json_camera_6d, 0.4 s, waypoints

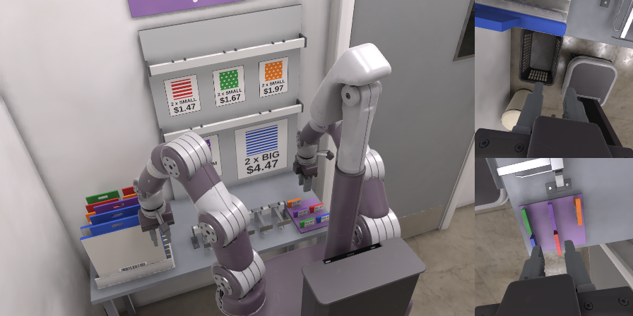R 258 104 1494, 6 79 61, -30 -57 76, 30. L -233 250 1205, 6 79 61, 95 -23 21, 30. Base. Camera 1184, -6 -79 -61
{"right": {"position": [0.258, 0.104, 1.494], "rotation": [-0.951, 0.232, -0.202, -0.302, -0.573, 0.762], "gripper": 0.030}, "left": {"position": [-0.233, 0.250, 1.205], "rotation": [-0.301, -0.565, 0.768, 0.952, -0.226, 0.207], "gripper": 0.030}, "base": [0.000, 0.000, 0.000]}

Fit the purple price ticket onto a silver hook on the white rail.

{"right": {"position": [0.253, 0.205, 1.568], "rotation": [-0.952, 0.226, -0.207, -0.301, -0.570, 0.764], "gripper": 0.030}, "left": {"position": [-0.233, 0.251, 1.206], "rotation": [-0.301, -0.565, 0.768, 0.952, -0.226, 0.207], "gripper": 0.030}, "base": [0.000, 0.000, 0.000]}
